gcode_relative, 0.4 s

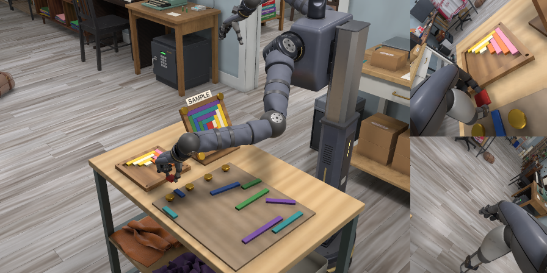R 438 54 341, 0 0 -100, 100 0 0, 96, tips 15 -12 123, 21 106 124, 4 106 125, -13 107 122, -28 104 102. L 176 741 67, 6 0 -100, -100 5 -6, 15, tips 15 -25 124, 15 -66 125, 7 -44 66, -10 -41 60, -21 -40 54. Base. Camera -774 1639 992, 57 -65 -51, -76 -65 -2

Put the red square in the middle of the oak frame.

T2 G91 G1 X103.5 Y-35.6 Z1.6 A-0.2 B-3.0 C-3.0 S0.8
